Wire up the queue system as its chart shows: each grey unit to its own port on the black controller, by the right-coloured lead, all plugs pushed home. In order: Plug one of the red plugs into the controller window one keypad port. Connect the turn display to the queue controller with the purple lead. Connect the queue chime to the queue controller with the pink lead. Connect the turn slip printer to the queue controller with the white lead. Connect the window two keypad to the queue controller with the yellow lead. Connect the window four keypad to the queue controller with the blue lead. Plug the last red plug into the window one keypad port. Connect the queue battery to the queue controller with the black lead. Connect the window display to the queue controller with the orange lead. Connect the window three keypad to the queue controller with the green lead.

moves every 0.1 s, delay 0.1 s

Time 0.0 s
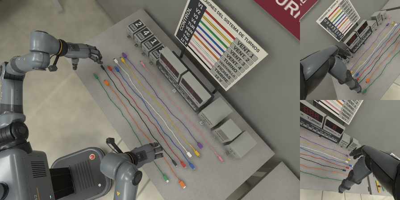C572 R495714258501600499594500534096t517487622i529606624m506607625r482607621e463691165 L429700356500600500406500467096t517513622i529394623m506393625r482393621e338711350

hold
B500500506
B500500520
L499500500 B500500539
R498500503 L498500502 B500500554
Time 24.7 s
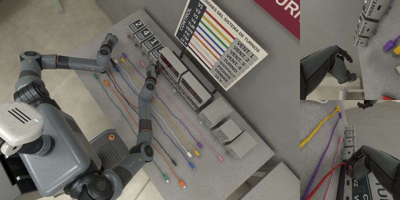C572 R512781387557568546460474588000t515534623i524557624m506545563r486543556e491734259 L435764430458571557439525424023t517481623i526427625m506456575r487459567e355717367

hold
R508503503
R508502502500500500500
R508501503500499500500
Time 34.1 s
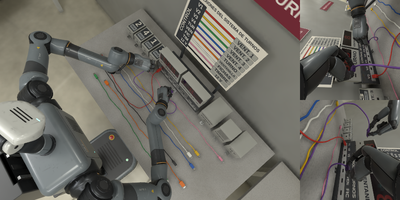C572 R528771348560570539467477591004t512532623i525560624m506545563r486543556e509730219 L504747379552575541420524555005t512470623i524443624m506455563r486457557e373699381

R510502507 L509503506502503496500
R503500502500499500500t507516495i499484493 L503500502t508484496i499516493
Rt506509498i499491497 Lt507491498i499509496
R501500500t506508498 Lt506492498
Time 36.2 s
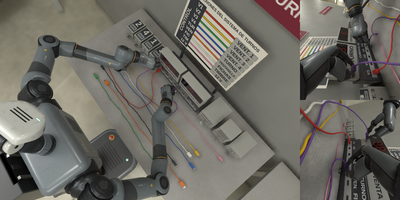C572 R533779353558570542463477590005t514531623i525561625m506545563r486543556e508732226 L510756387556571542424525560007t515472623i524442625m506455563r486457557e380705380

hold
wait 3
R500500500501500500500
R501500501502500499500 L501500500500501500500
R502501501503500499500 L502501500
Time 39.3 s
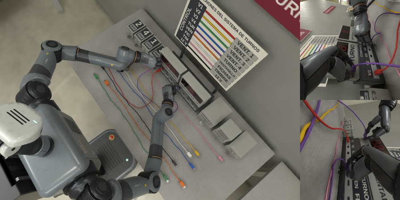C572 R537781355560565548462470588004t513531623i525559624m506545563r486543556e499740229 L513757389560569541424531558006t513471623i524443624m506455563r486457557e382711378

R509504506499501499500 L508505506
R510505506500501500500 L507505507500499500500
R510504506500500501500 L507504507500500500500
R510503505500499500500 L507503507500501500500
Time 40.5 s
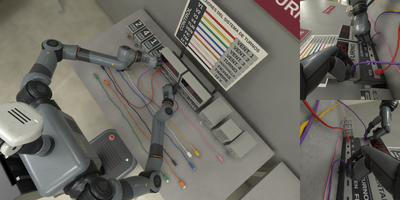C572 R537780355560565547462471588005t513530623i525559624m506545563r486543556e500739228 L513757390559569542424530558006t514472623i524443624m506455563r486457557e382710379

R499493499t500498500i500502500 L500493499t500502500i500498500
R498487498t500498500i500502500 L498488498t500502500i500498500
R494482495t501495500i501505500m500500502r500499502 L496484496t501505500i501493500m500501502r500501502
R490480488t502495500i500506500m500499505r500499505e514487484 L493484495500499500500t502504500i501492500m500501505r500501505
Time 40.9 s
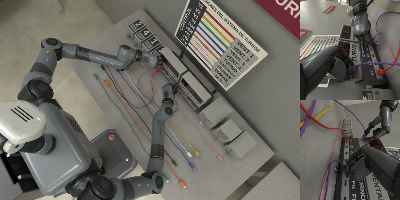C572 R536777355560565547462471588009t513528623i525562624m506545563r486543556e502738227 L513754389559569542424530558010t513474623i525441624m506455563r486457557e381708379

R483484474500504501500t503497500m500500506r500497506e506494471 L485486492500495500500t503501500i501493500m500500506r500503507
R481491460500508501500i500503501m500500506r500498506e492505461 L477490487500490501500m500500506r500502507
R494496452499514501500i500502501m500500506r500499505e482511460 L469497486500484501500i500498501m500500506r500501505
R513498450499520501500m500499505r500500504e479510465 L467503488500480500500m500501505r500500503
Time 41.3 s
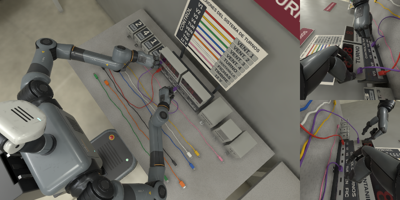C572 R530771344562565544468470590016t516524623i525568624m506545569r487540562e504736215 L507748386555570546420529552017t516477623i525432624m506456569r487460563e374709378

R527501451500522501500e480507471 L476507496500479500500e484534476
R535501453500523501500 L487509502500478500500m500500502r500500501e498531479
R538502455499522501500m500500501 L494510505500478501500e508531481
R538502454499522501500 L496511505500478501500e513530481
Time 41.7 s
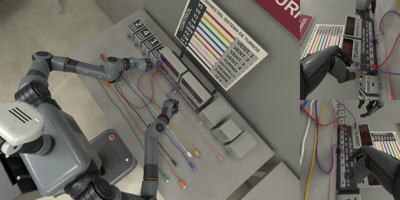C572 R539770323571567523497470595016t516524623i525569625m506544574r487540566e496739202 L495751383539570560408529526016t517477623i525431625m506456574r487460566e367723368

R537501454499523501500 L496512506500478501500i500499500
R537501454499523501500 L496513507500478501500
R538501454499523501500 L497514509501479501500
R539501454499523501500 L498515510501479501500
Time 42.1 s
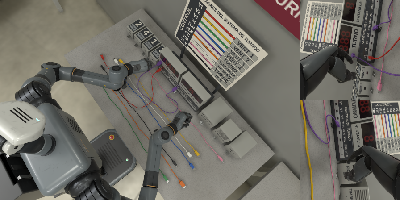C572 R555770302573568499528471592016t516524623i525569625m506544575r487540566e492739195 L492756387517571568404528495016t517477623i526431625m506456575r487460567e373735360

R539502454499523501500e498500497 L499516509500479501500
R538501454499522501500e501499499 L499515509500479501500
R538501453499522501500e502499501 L498514509500479501500
R538501454499523501500e504500504 L498513508500479501500
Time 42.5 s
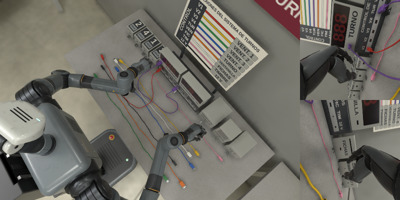C572 R572770282567570475557473578016t516524623i525569625m506544575r487540566e491739194 L490763391493571570410526465017t517477623i526431625m506456575r487460567e383742354

R538501454499523501500 L499512508500478501500
R538502456499522502500 L500513508500479501500
R537507461499521502500 L501520509500482501500
R534512469499519501500 L502526510500485501500
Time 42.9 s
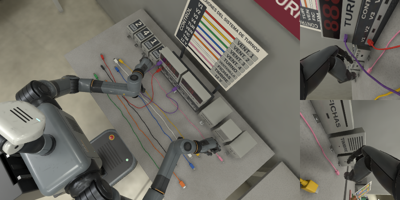C572 R588771261554571454580475555016t516524623i525569625m506544575r487540566e493739196 L489768395471571564426525438017t517477623i526431625m506456575r487460567e396745348

R524517485499513500500 L503524508500489500500
R514519499500507500500 L504518505500493500500
R506513504 L502510502500496500500
R502505502 L500503500
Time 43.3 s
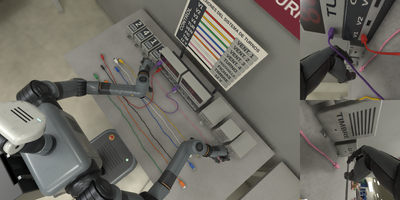C572 R599777253542571444590476537016t516524623i525569625m506544575r487540566e497739205 L489778398459571558438524426017t517477623i526431625m506456575r487460567e405745345

R500502501500500500500 L500501499
L500500499500500500500
hold
R500500500
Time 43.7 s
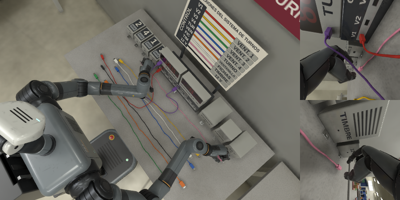C572 R600779254542571444590476537016t516524623i525569625m506544575r487540566e497739207 L489779398458571557439525425017t517477623i526431625m506456575r487460567e406745344

hold
L500500500
hold
hold
L497501507e498497506
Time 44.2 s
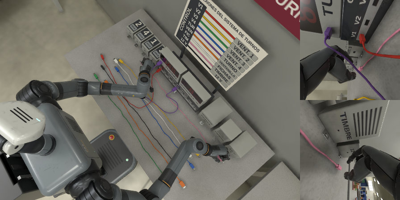C572 R600779254542571444590476537016t516524623i525569625m506544575r487540566e497739207 L489779398458571557439525425017t517477623i526431625m506456575r487460567e406745344

L494502514500499500500
L493503516
L494502514
L495501508
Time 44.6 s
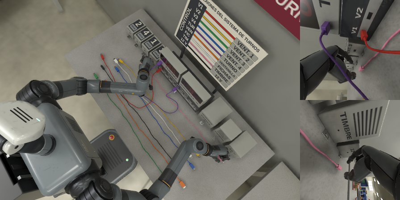C572 R600779254542571444590476537016t516524623i525569625m506544575r487540566e497739207 L488780402458571557440525424017t517477623i526431625m506456575r487460567e405744346

L498501504
L499500502
L499500501500499500500
hold
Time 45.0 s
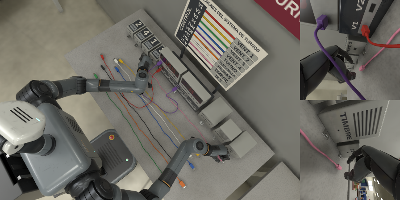C572 R600779254542571444590476537016t516524623i525569625m506544575r487540566e497739207 L486780405458571557440525424017t517477623i526431625m506456575r487460567e404744347

hold
hold
R500505501t501504501i500495500 L500505500t500496501i499506500
R501511502 L500512500
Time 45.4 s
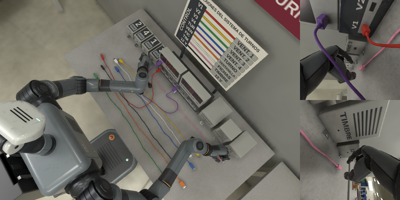C572 R600779254542571444590476537016t516524623i525569625m506544575r487540566e497739207 L486781405457571556440525424017t517476623i526431625m506456575r487460567e404744347

R501515502499499499500 L500516500
R501515501t500503499i499496499 L500516500t501497499i500504499
R500513500t500502500i500499500 L501513499t500498500i500500499
R500509500 L500510499
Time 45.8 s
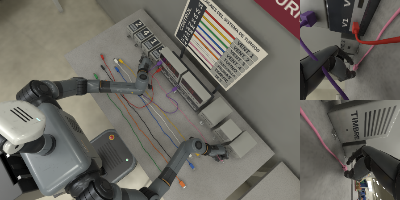C572 R600785254543570443589476538008t517528624i525563625m506544575r487540566e497740209 L486787405457571556440524424009t517472623i525437625m506456575r487460567e405744346

R500505500 L500506500i500499500
hold
Lt502502500
Rt502498500 L499504502t503502500
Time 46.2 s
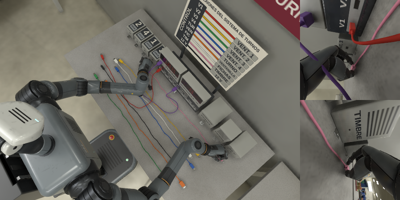C572 R600786255543570444589475538007t515530623i525563625m506544575r487540566e497740210 L486789404457571556440525424007t515470623i525436625m506456575r487460567e406744345

Rt502502500i500497500 Lt503498500i500501500
Rt502505500i500494500 L499503502t503497501i500504501
Rt502504500 L499502502t502497501
Rt502505500i500494500 Lt502496500i499505500
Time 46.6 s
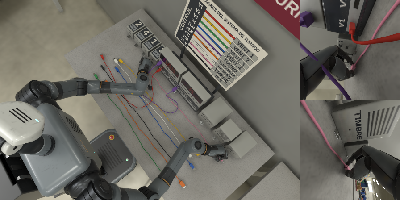C572 R600787254543570444589475538003t515532623i525560625m506544575r487540566e497740210 L486789404457571556440525424004t515468623i525438625m506456575r487460567e405744345

Rt501505500i499494500 L500502502t502495500i499507499
R500502499t502503499i500496498 Lt502495500i499507499
R500502499t502510497i499489495m500500498r500500498 L500501501t502497499i500504498
R500499499t503518493i499482491m500500497r500500497 L500498501t503490496i499511495m500500498r500500498
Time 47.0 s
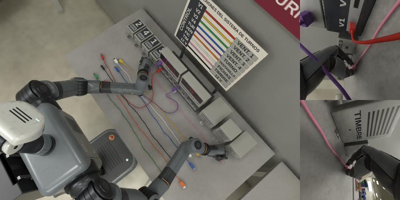C572 R600787254544570444589475538000t516534624i524558626m506544575r487540566e497740210 L486789405457571556440525424000t515466624i524443626m506456575r487460567e405744345

R500495500t503520492i498479490 L499494501t504482493i499517492m500500497r500500497
R500489500t503516494i498483492m500500497r500500497 L499489501
R500486499t504509498i499489496m500500497r500500497 L499486500t502490497i499510496m500500497r500500497
R500485499t505506499i499491497m500500497e504496495 L500485499t503493498i499508497m500500497r500500497
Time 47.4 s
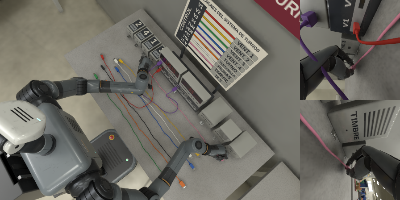C572 R600783255543570444589475538000t513536622i524556624m506544571r487540563e497740209 L486786405457571556440524424000t514464623i524444624m506456572r487460564e404744346

R500487500m500500497r500500497 L500487500m500500497
R500492500t504508498m500500497 L500492500m500500497r500500497
Rm500500497r500501497 Lt503492498m500500497
hold
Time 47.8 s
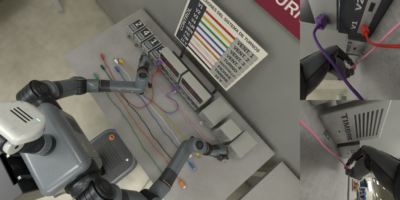C572 R600779254543570444589475538000t516534623i524556625m506544567r487540559e498739207 L486781405457571556440524424000t515465623i524444624m506456568r487460560e404744347

Rt502509497m500500497r500501498 Lm500500497r500499498
R500499500 L499498499
R497496499501497501500 L497490494500501500500
R493492498501494501500m500501499r500501499 L495481486500503501500t503491498m500499498r500499498
R487486496501490501500 L489471474500507500500e478503502
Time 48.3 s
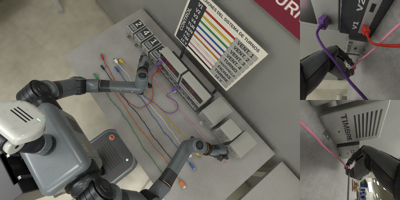C572 R600779254544571445589476539000t515535623i524556625m506544564r487541557e497739206 L486779404457571556440524424000t515465623i524444624m506456565r487459558e403744347

R483483496502486502500 L483464465500510500500t503490497i499509497r500499499
R482484500502483502500t503510497i499490496r500501500 L477464459499515500500
R484488505502481502500 L475466455499519501500t503488497i499511496r500499500
R488493507501480502500t503512496i499488495 L476469452500520501500t503487496i499514494
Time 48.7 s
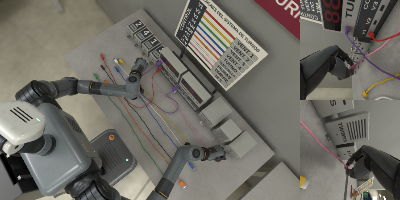C572 R593772254552573456580477556000t515535623i524556625m506545563r486542556e493736193 L480765390467571562428524435000t515465623i524443625m506455563r486458557e390746347

R492496506501480501500t503514496i499486494 L483472450500521500500t503485495i499516493e465496501
R494498505501481501500t504516495i499484493 L499480448500522500500t504484494i499518492e481497502
R494499505501481502500t504518494i498482492 L516489447500522501500t504482493i498520491e500500501
R495499506501480502500t505519493i498480491 L529496450500521501500t505482493e514502500
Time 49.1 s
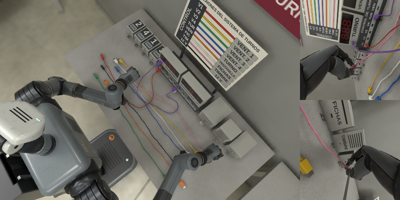C572 R588770258562574476557478579000t514535623i524556625m506545563r486543557e492728180 L476753365491571570410524465000t514464623i524444625m506455563r486457556e376746347

R495499507501480502500t505519493 L537501454499521500500e522502500
R495499508501480502500 L543507459499521500500
R495499509501480502500t506519493 L547512465500521500500
R496499509501480502500 L551515471500521500500
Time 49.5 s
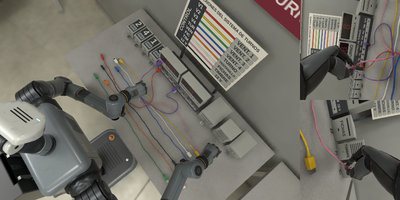C572 R586770262564576493535479591000t513536623i524555625m506545563r486543557e494720175 L490754348510571570403523490000t513463622i524444625m506455563r486457557e383746347

R497500508501480502500 L553518475499522500500
R498499508501480501500 L553519477499522500500
R499499508501480501500 L553519477499521500500e533490507
R500500510501480500500 L553518478499521500500
